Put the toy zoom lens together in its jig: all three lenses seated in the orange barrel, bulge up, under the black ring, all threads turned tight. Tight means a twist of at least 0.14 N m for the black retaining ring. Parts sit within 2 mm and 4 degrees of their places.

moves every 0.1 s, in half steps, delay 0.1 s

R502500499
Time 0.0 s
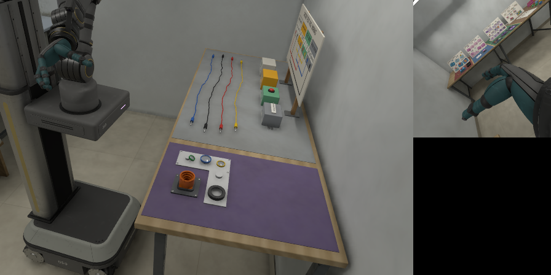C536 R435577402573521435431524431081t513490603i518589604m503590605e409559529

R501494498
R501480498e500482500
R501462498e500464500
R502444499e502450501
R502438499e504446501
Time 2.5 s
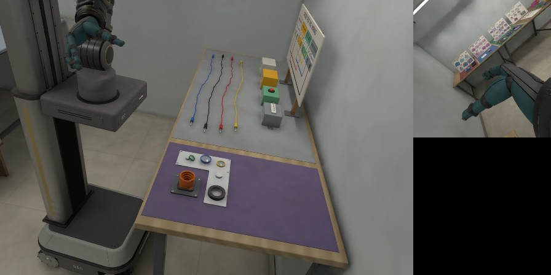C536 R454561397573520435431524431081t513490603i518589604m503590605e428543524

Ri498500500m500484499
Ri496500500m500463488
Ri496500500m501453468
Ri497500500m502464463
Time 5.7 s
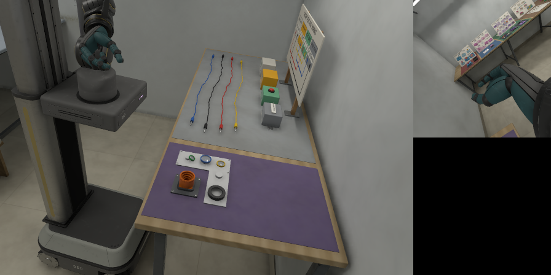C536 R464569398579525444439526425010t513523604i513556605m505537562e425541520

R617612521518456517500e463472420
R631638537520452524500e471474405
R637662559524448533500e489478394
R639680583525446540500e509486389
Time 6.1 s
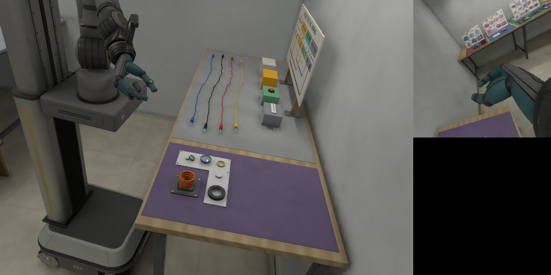C536 R484590404586540469456528415010t513523604i513556605m505537562e420537506

R630680603521450545500e530494396
R615664613512456547500
R596638615504466549500
R575616613496474547500
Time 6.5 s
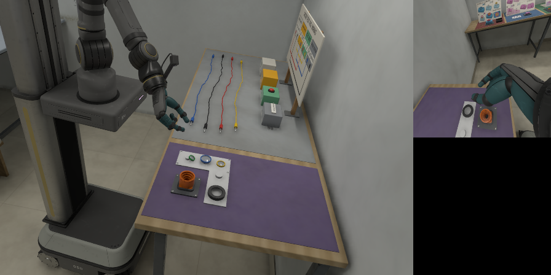C536 R504619422577563495472526408010t513523604i513556605m505537562e426536490

R557600612491480547500e565512474
R538592612490482547500e567514489
R523582608487482548500e567516503
R508574602485482548500e561516510
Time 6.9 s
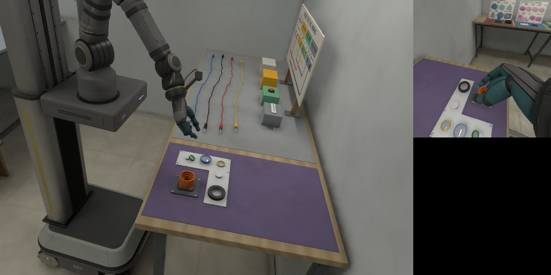C536 R511635441558581498477514404011t513523604i513556605m505537562e437538487

R497562588486484544500e554516516
R491548572488486536500e545514518
R491536556490490528500e535512518
R492524537492492521500
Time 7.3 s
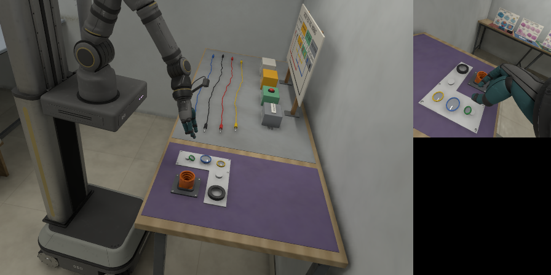C536 R509644454539592495483502401011t513523604i513556605m505537562e445541490

R494514521
R497506510
hold
hold
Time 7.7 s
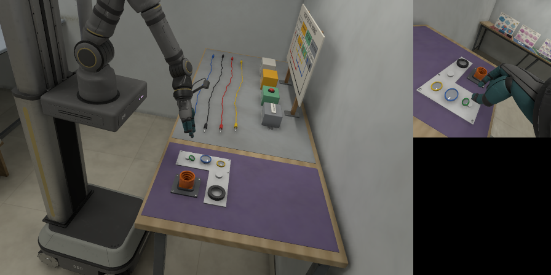C536 R508646457534594494485499401011t513523604i513556605m505537562e446541491

hold
R507508496
R517518492
R524534488499502502500
R526548486
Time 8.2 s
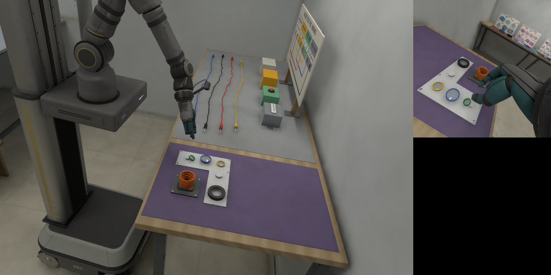C536 R510649456534594494485499401011t513523604i513556605m505537562e449543490

R522562487
R515570490498502501500
R502572492
R495566497
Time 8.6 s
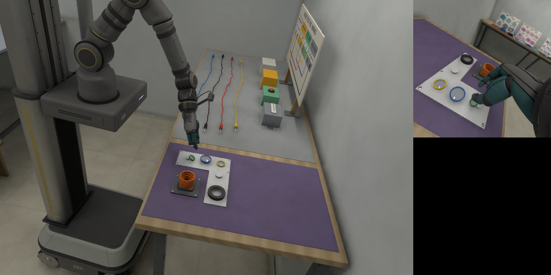C536 R513660454532594493483498401011t513523604i513556605m505537562e460550488

R488556499
R487544501
R488532499
R492520500
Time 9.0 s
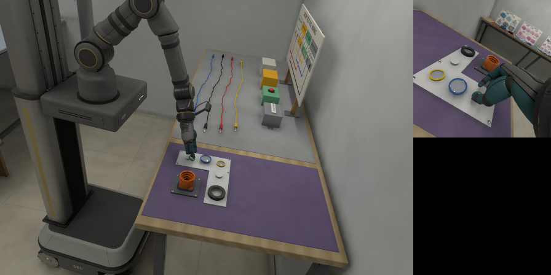C536 R511667454533594493483498401011t513523604i513556605m505537562e464553488

R494510498
hold
hold
R500500500
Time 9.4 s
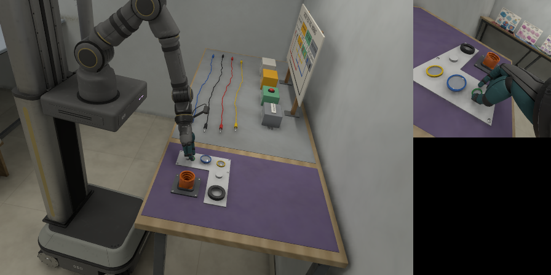C536 R510669454533594493483498401011t513523604i513556605m505537562e466555488

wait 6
R498500499t500505500i500495500
R498502499
Ri500495500
Rt500504500i500495500
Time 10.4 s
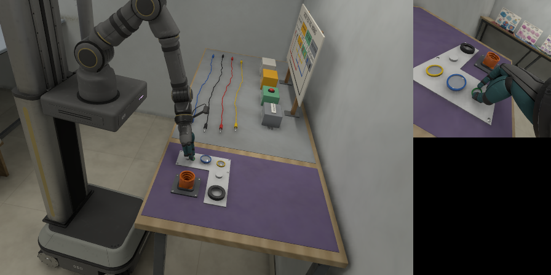C536 R510670454533594492483498401004t513527604i513551606m505537562e466555488

Ri500495500
Rt500499500i501494500
Rt500501500
Rt500505499i501494498m500500499
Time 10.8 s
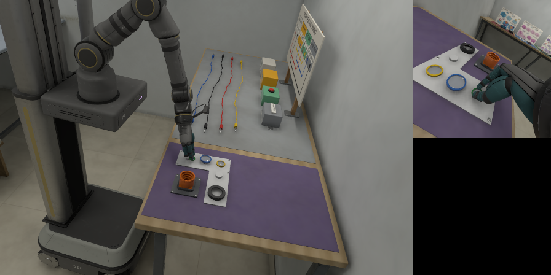C536 R510670454533594492483498401003t513527605i514548606m505537562e466555488

R500498500m500500497
R501492498
R500478494501504498500m500500497
R498464483500508494500m500500498
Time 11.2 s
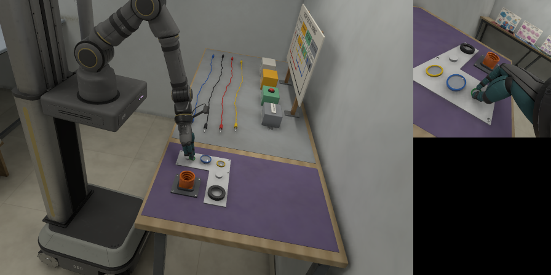C536 R510668454533594492483498401003t513527605i513548606m505537559e465554488

R493452465497516487500m500500498
R490446446493522481500
R487452432490530477500
R487462426491532473500
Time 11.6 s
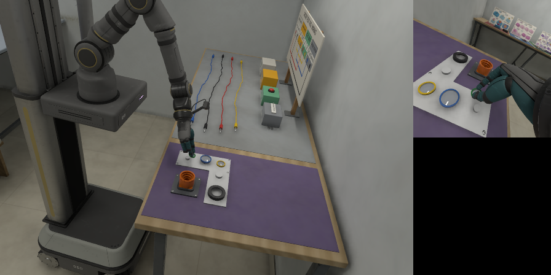C536 R509660447540590486472497404003t513527605i513548606m505537557e460550487

R487476424491534473500
R486484420489534472500
R487496418489534472500
R487504418490532475500
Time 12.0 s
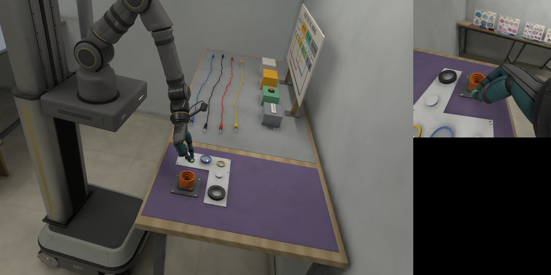C536 R507657435549583474456498410003t513527605i513548606m505537557e460550486

R490510429493524480500
R492514444495516486500
R494512467t500502499i500498499
Rt500500501i500501501m500500505
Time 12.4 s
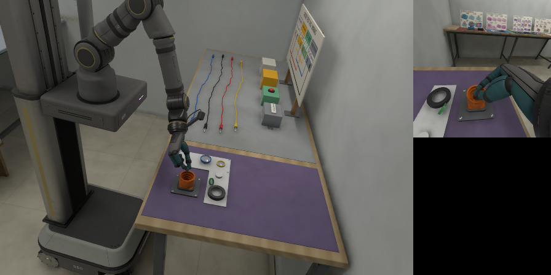C536 R506659423554576464444500417000t513532604i514543604m505537557e464555481

Rt500502501i500499501
Rt500503501
Rt500505500
Rt500505498i501495498
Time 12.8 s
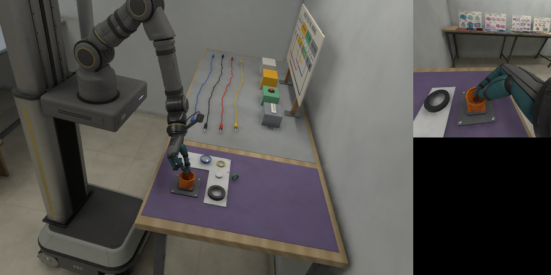C536 R506659423554576463443500418000t513533605i514544606m505537562e464555481

Rt500506498i501493498m500500498
Ri501494498m500500497
hold
Rm500500497
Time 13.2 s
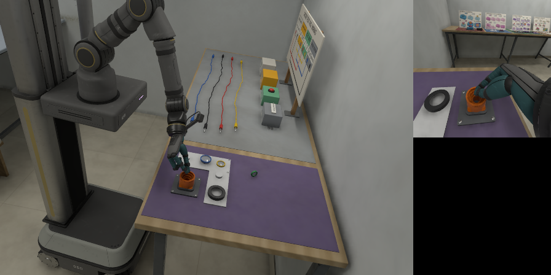C536 R506659423554576463444500417000t512534605i514543605m505537560e464555481

hold
Ri501496498
Rt501505498
hold
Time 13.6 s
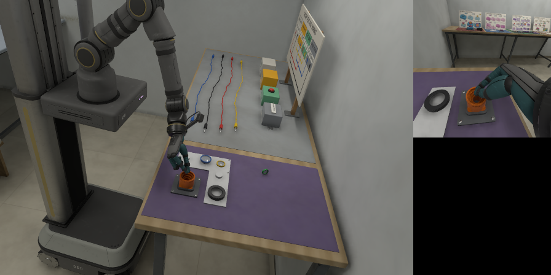C536 R506659423554576463444500417000t512534605i514543605m505537558e464555481

Ri501496499
Rt500504499
hold
hold
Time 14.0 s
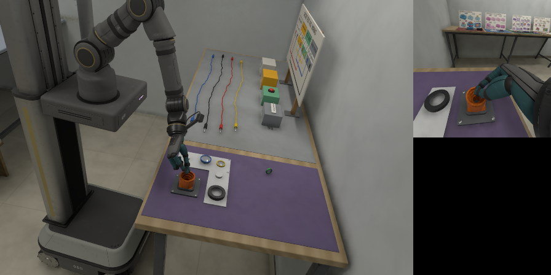C536 R506659423554576463444500417000t513534604i515543606m505537558e464555481

R502498499
R517494498501496498500t500501499i500499499
R538486498501492498500t500491500i499509501m500500502
R567480497499484496500t500482500i498519501m500500504
R592478498498476493500t500481500i498520500m500500505
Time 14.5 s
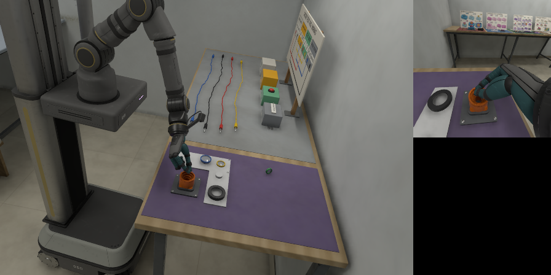C536 R508658422555576464445501417000t513533604i515545605m505537558e464555481

R613482497498468491500m500500503
R623488496496462491500
R630494495497456489500t500498500i500502500
R632500496497454489500
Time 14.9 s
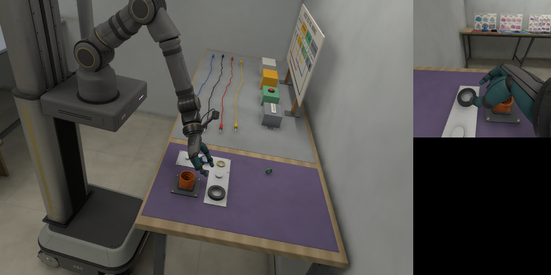C536 R528655422564572474461501408023t512514604i513564606m505537562e468559480

R632504496497454489500t500501500i500499500
R632510496497456489500
R632512496497460489500
R632514496499464489500
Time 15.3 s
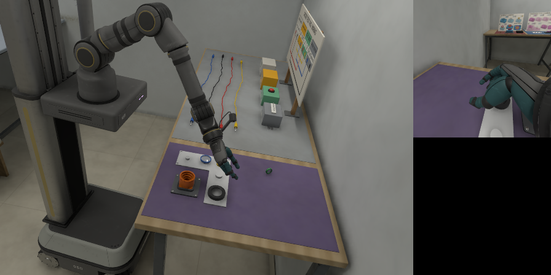C536 R550656422573568490486501401023t513515604i513564606m505537562e473568476

R619514495498470491500
R604514497498476493500
R579510498499484496500
R556506498499490496500
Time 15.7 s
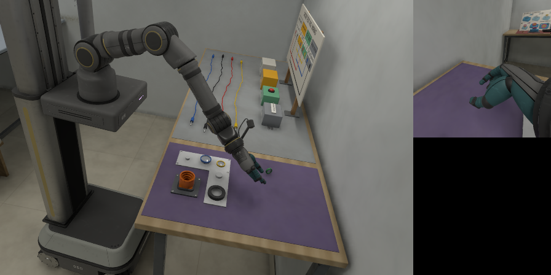C536 R569658422576565502503500400023t513515604i513564606m505537562e478580474

R532502498
hold
R504500499
hold
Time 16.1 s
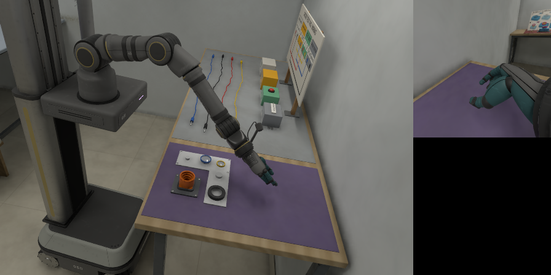C536 R575659422577564504506500400023t513515604i513564606m505537562e480584474

R500500500
hold
R500500508t500501500i500498500
R503500526t500504499i500495499m500500499
R505500551t500502500i500497500m499500500
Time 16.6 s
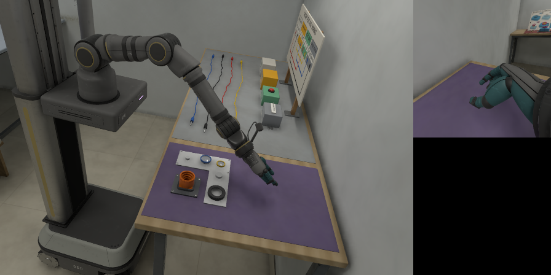C536 R575659423577564504506500400021t513516604i513562605m505537562e480583474

R508502577500502500500t500502500i500498500m499500500
R508510593500504500500t500504500i500496500m500500498
R508522602500506500500t500499500i500499500m500500501
R504534586500506500500t500504500i500495499m501500500
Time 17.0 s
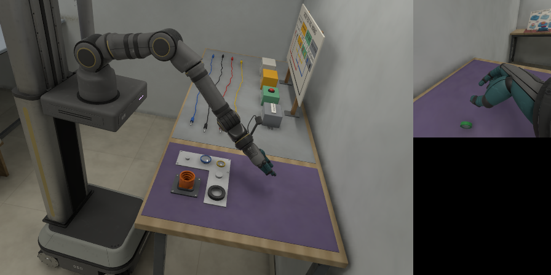C536 R577660437577564503504500400016t513519604i513558605m505536561e481582482

R502546561t500500501i500501500m500500501
R500548531m500500501
R499542510500502500500t500499500
R501528498
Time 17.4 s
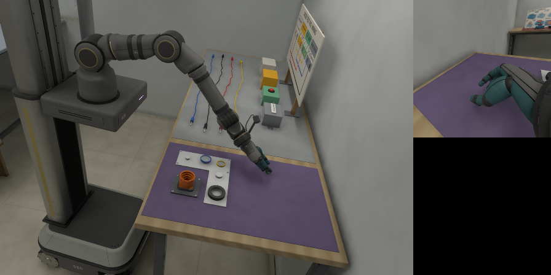C536 R577667445577564501502500400016t513519605i513559605m505536562e483586485

R503516490
R504506485
R506500485
R504500485
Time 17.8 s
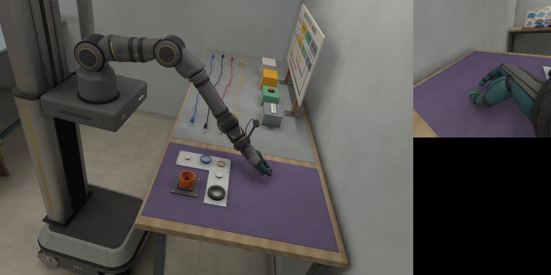C536 R577670443577564501501500400016t513519604i513559605m505536563e484589484

R506498487
R504498486
R503496490
R499490496500504500500
